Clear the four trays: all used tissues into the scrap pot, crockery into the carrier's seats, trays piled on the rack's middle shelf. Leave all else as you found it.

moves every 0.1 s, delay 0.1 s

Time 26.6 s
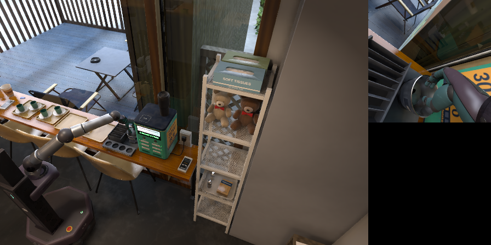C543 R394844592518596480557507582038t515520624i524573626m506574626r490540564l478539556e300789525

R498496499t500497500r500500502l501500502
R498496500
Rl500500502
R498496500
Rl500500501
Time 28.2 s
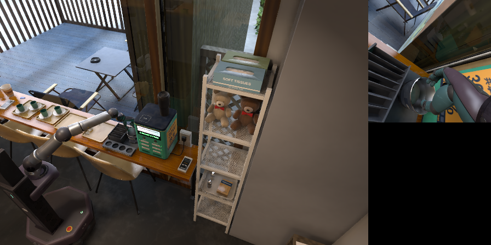C543 R390838593517596480557507582044t515517624i524576626m506576626r490540566l478539559e297786525

R448503525503499503500
R434504531504498504500e474471494
R425506536505498505500
R421507537505497505500
R420508538506497506500
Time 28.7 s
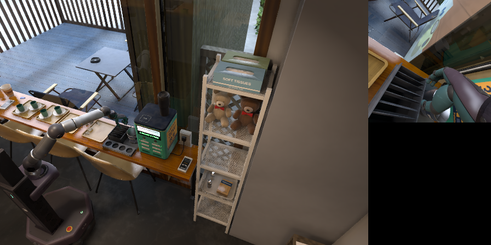C543 R366840606513598486555505584044t515517624i524576626m506576626r490540566l478539559e287775524

R420509538506497506500t500501500i500499500m500499500
R420512538506498506500t500506499i500497499m500497499r500500499
R420514538505498505500t500501500i500499500m500499500r500500499
R421516538505498505500t500504500i500498500m500498500e477489512
R421517538505498505500t500499500i500500501m500499500r500500501
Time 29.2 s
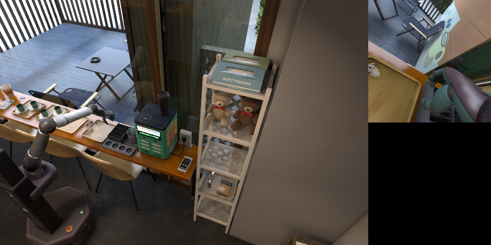C543 R334845622506600494551502586039t515520624i524574625m506574625r490540566l478539559e276767527

R422519537505498506500
R425519535505497505500
R445514526504498504500i500500499m500501500
R468508515
hold
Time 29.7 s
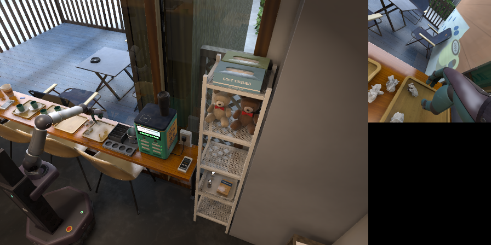C543 R308852635501600499549500587040t515520624i524574625m506574625r490540567l478539559e269765533

R495501501
hold
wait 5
R501500499
hold
hold
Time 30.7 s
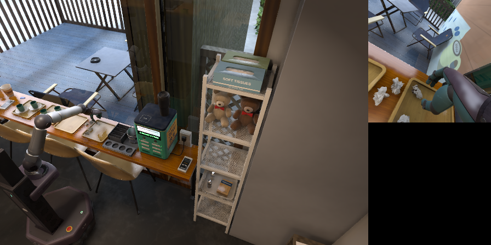C543 R307852635500600500549500587040t515520624i524574625m506574625r490540567l478539559e269765533

hold
R500499499
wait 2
R498505500500505500500t500502500m500499500r500500499
R496511502500511500500t501506499i500498500m500497499r500500498l500500499
R493520504500517500500t500501500i500500501m500499500r500500499l501500500
R491525506500520500500t500504500i500498500m500498500r500500499l501500499
